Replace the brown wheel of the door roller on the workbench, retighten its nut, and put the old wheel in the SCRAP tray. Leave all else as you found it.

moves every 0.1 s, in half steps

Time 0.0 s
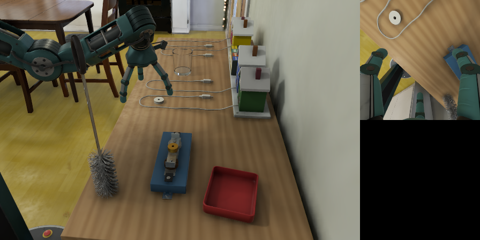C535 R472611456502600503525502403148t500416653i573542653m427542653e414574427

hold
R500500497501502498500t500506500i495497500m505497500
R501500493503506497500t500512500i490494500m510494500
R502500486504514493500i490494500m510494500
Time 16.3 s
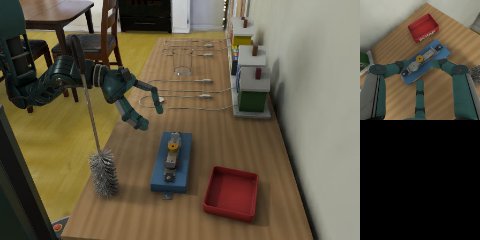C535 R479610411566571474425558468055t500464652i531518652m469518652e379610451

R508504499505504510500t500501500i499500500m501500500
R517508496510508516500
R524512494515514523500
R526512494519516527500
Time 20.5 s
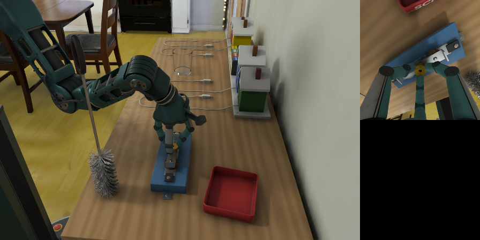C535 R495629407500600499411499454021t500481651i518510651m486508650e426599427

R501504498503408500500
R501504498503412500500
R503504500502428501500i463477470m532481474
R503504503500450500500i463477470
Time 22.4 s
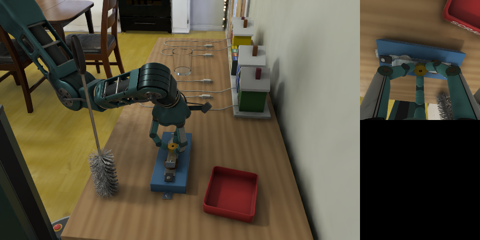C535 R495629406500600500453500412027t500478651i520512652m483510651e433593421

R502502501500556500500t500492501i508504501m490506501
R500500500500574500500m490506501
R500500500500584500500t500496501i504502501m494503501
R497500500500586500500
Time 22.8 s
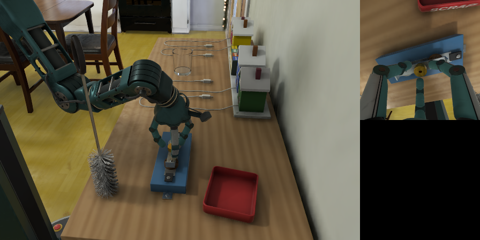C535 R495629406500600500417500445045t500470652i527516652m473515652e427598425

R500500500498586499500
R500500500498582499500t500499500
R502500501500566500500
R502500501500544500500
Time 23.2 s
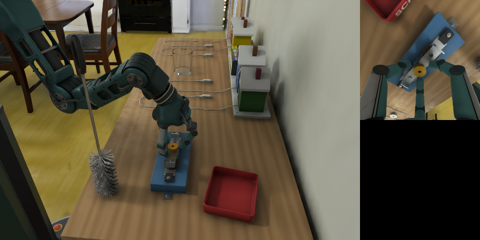C535 R495629406500600500400500499046t500469652i527516653m473516652e424601430

R500500500500522500500
R500500500500508500500
hold
hold
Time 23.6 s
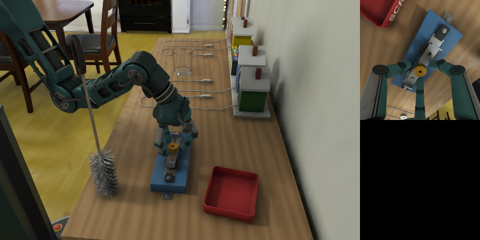C535 R496629406500600501400500509046t500469652i527516653m473516652e423601431

hold
R484500518
R469500534
R456500533
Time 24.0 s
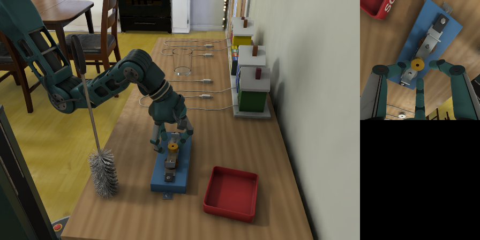C535 R492629411501600500400501509046t500468652i527516653m473516652e421603433

R452498516
R450500494
R457500474t500503500
R480500456
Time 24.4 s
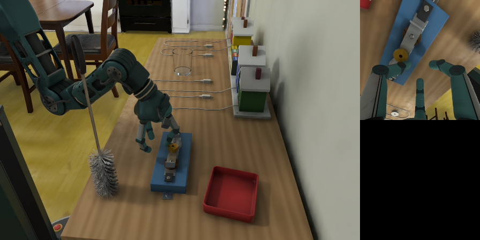C535 R482629409501600500400501508046t500469652i527516653m473516652e414606434

R506500447
R531500461
R547500482
R546500511t500497501
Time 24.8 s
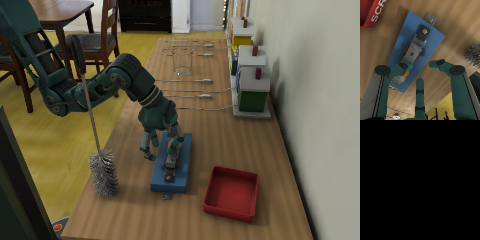C535 R488629402500600501400500509043t500473652i527516653m473516652e418603430

R538500533t500495501
R518500550t500495501
R496502554t500498500
R471502543
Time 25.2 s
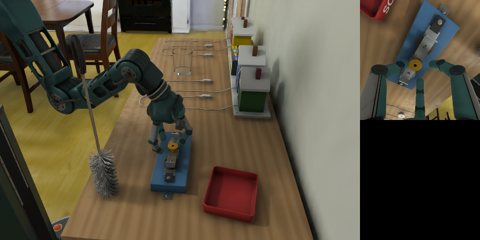C535 R491629410501600500400501509049t500464653i527516653m473516652e420603433

R456502523t500503499
R453500497t500505499
R459500470t500506499
R484500452
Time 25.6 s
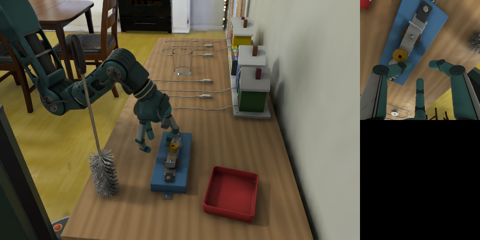C535 R482629409501600500400501508045t500469652i527516653m473516652e414606434

R510500448t500502500
R534500466
R547500488t500498500
R545500515
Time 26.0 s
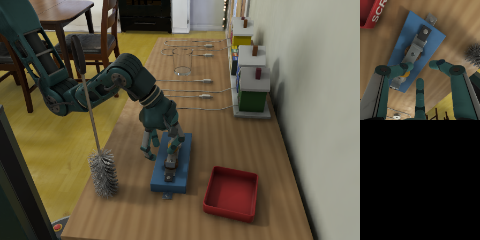C535 R488629402500600500400500509042t500474651i527516653m473516652e418603430

R537500534t500494501
R515500553500498500500t500494502
R490500555t500498501
R468500541t500501500
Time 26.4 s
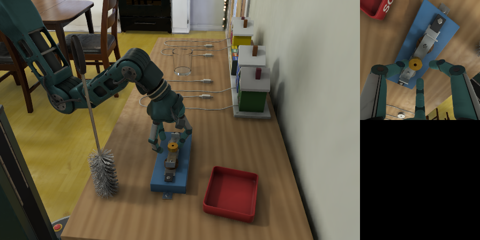C535 R491629410500600500400500509049t500464653i527516653m473516652e420603433

R455502519t500503499
R452502491t500504499
R461500466t500505499
R486498451t500504499
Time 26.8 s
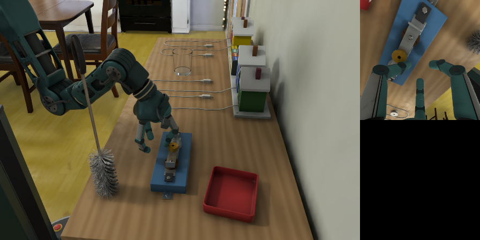C535 R482629408500600500400500508045t500470652i527516653m473516652e414606434

R515500449t500501500
R537502469
R548500491
R545500518t500496501
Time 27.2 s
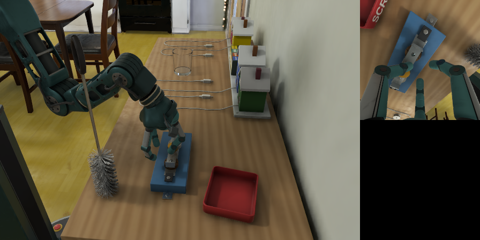C535 R488629402500600500400500509043t500474651i527516653m473516652e419603430

R534498537t500494502
R513500553t500495501
R490502552
R484502534
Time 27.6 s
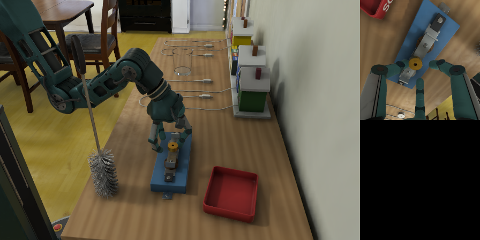C535 R491629411500600500400500509048t500465653i527516653m473516652e420603433

R491500513t500503500
Rt500503500
R501500496t500502500
hold
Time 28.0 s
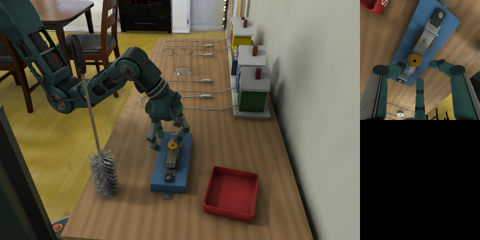C535 R490629411500600500400500508046t500468653i527516653m473516652e419604434

Rt500501499
R489500501t500501499
R469500502
R456500493
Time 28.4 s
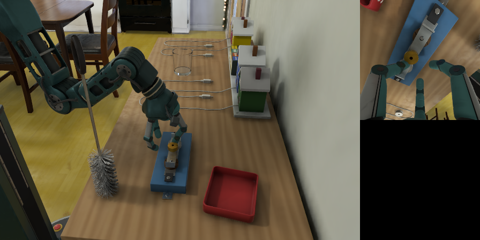C535 R487629412500600500400500508048t500466653i527516653m473516652e417604434

R456500475t500504499
R475500458
R505500449
R530500459
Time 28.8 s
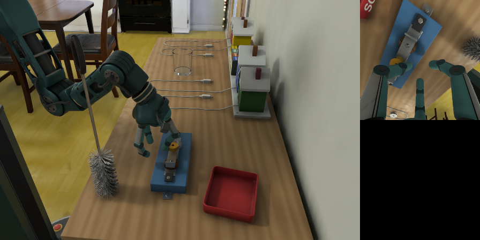C535 R483629404500600500400500509044t500472651i527516653m473516652e415605432

R545500481t500498501
R546500511t500497501
R538500533t500495502
R519500548t500495502
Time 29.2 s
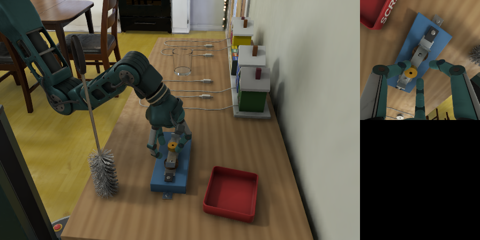C535 R492628405500600500400500509047t500468653i527516653m473516652e421602430

R494502553t500498501
R471502543
R455502525t500503499
R453500497
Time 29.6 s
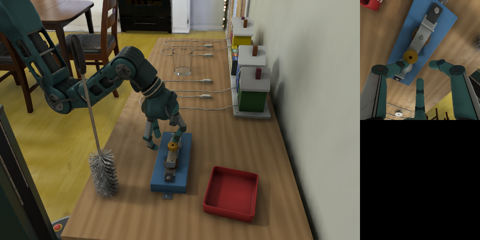C535 R486629412500600500400500508048t500465654i527516653m473516652e417605434

R459500470t500505499
R481500455t500504499
R510500451
R533500465
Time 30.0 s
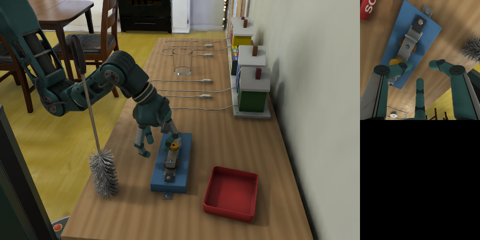C535 R484628404500600500400500509044t500471652i527516653m473516652e415605432

R546500487t500498500
R543500511
R532500533t500497501
R512500544t500498501
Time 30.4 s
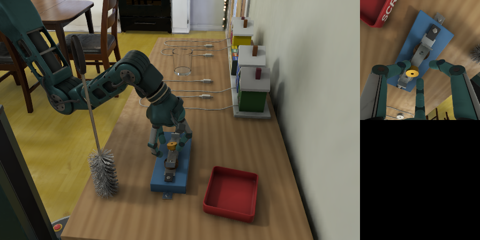C535 R492628406500600500400500509047t500467653i527516653m473516652e421602431

R491500548
R470500535
R457500516
R457500492t500502500
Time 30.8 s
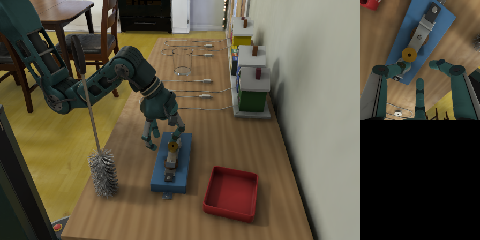C535 R486628412500600500400500509047t500468653i527516653m473516652e417605434

R465500467
R485500456
R512502458
R537500469
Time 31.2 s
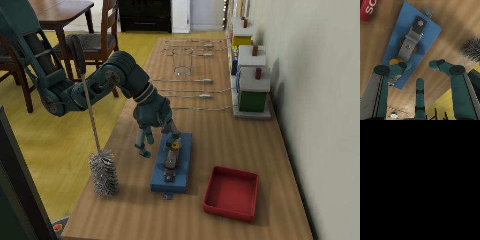C535 R484629403500600500400500509045t500470653i527516653m473516652e415605432

R550500485t500499500
R548500502
R535500514t500498500
R523498520
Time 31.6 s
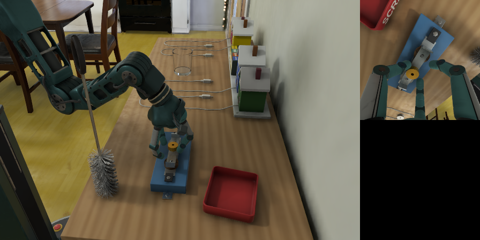C535 R493629404500600500400500509046t500469653i527516653m473516652e422602430

R519498521
R514500515
hold
hold
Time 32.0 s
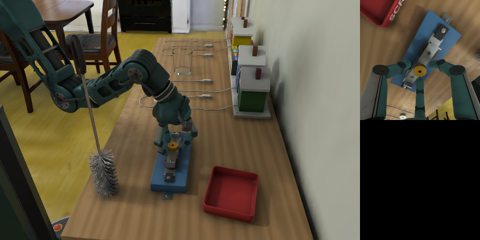C535 R495629406500600500400500509046t500468653i527516653m473516652e424601431

R500500500
hold
hold
R500496500t500506500i495497500m504498500
R500496500t500512500i490494500m509495500
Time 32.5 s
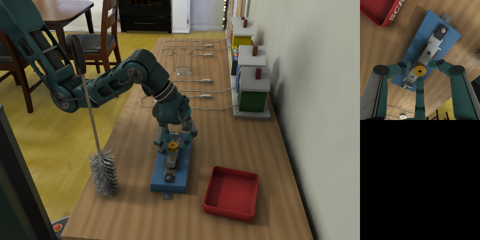C535 R495628406500600500400500509042t500471653i525515653m474515652e424601431

R500496500t500512500i490494500m510494500
Rt500503499i496498499m504498499
Rt500507497i491495496m509495497
Rt500511495i486492493m512493494
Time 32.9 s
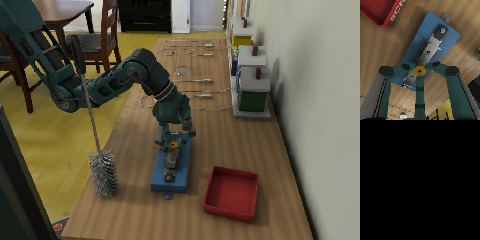C535 R495628406500600500400500509025t500479652i518510652m483510651e424601431

Rt500507497i491495496m507496497
R500500500500498500500t500507497i491495495m507496496
R500500500500484500500i490494495m508495496
R500498500500466500500t500508497
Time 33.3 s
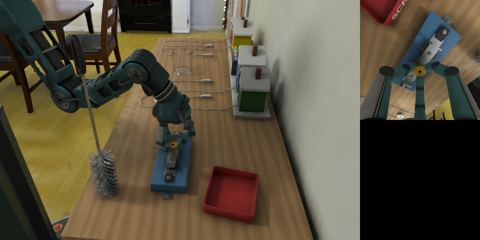C535 R495628406500600500400500501023t500479652i517510651m483510651e424601430

R500498500500458500500
R500498500500460500500m509495496
R500498500500474500500
R500496500
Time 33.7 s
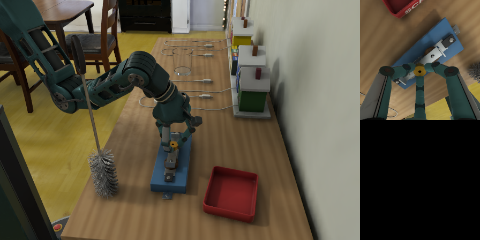C535 R495628406500600500403500477023t500480652i517510651m483510651e425600428

hold
hold
R500498500
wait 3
Rt500504498i495497498m505497498
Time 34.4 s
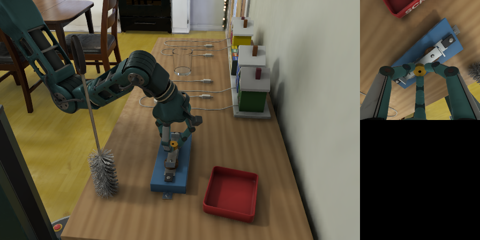C535 R495627406500600500403500478023t500480652i517510651m483510651e425600428

Rt500501500i499500500m501500500
Rt500499500i501500500m499500500
Rt500498500i501501500m498501500
Rt500498500i502501500
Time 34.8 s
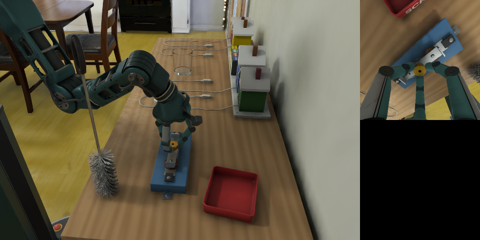C535 R495627406500600500403500478027t500478652i519511652m482511651e425600428

Rt500497500i502501500m498501500
Rt500493500i507504500m493504500
Rt500493500i507504500m493504501
Rt500494500m494504501
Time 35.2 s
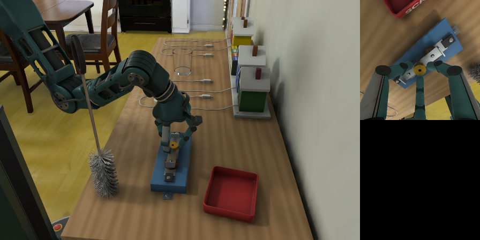C535 R495627406500600500403500478038t500472652i524514652m477513651e425600428

hold
hold
Rm499501500
R499502502
R499506502
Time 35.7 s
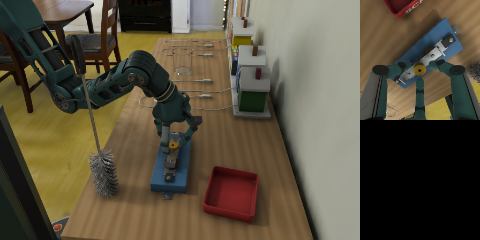C535 R495627406500600500403500478045t500469652i527515652m473515652e425600428

R500508500500510500500
R500504500500526500500
R500500500500538500500
R500500500500542500500
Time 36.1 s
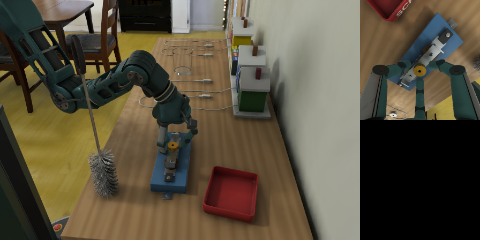C535 R495628406500600500400500497045t500469652i527515652m473516652e424601430

R496500502500534500500
R489500504500518500500
R481500513
R472500526
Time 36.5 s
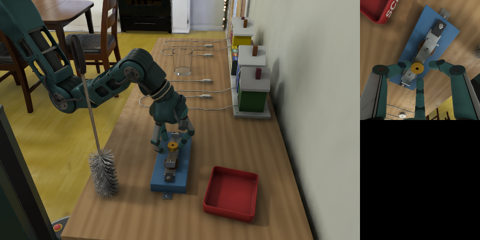C535 R493628408500600500400500509046t500468652i527515652m473516652e422602432

R465500528
R456500520
R454500498
R458500475t500503499
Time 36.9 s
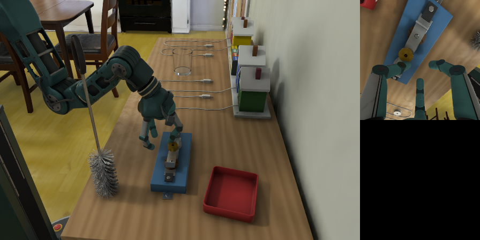C535 R484628411500600500400500509045t500469652i527515652m473516652e416605434

R477500459t500501500
R503500453
R528500464
R543500481
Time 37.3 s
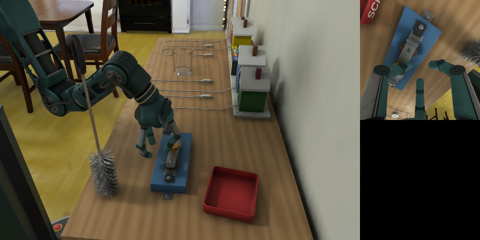C535 R485628402500600500400500509043t500472651i527515652m473516652e417604431

R547500506t500497501
R546502526t500496501
R536502531
R527500521t500499500
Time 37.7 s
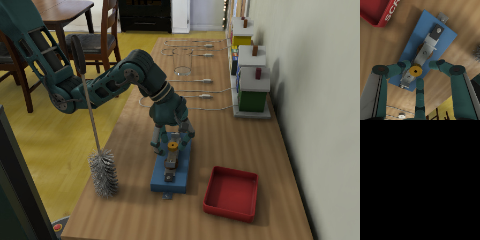C535 R494628406500600500400500509046t500468653i527515652m473516652e422602431

R516498509t500501500
hold
R500500497
R500500497
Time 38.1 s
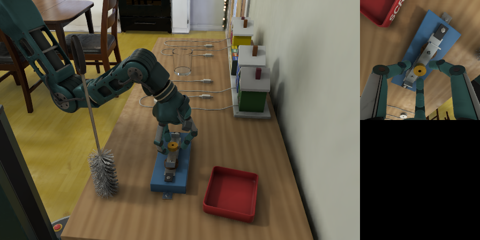C535 R495628406500600500400500509045t500469653i527515652m473516652e424601431

hold
hold
Rt500503500i498499500m502499500
Rt500509500i494496500m507496500
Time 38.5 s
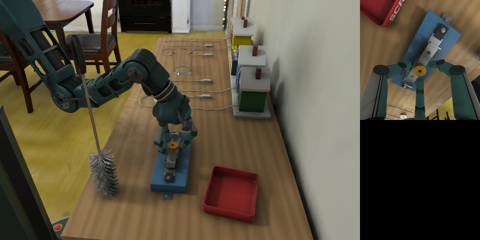C535 R495628407500600500400500509043t500470653i526515652m474515652e424601431

Rt500512500i490494500m510494500
Rt500502499i498499499m502499499
Rt500506497i492495497m508495497
Rt500510495i488493494m512493494
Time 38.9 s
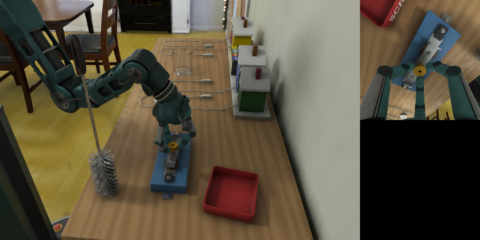C535 R495628406500600500400500509026t500478651i519511651m481511651e424601431

Rt500514495i484491493m516491493
R500498500
hold
hold
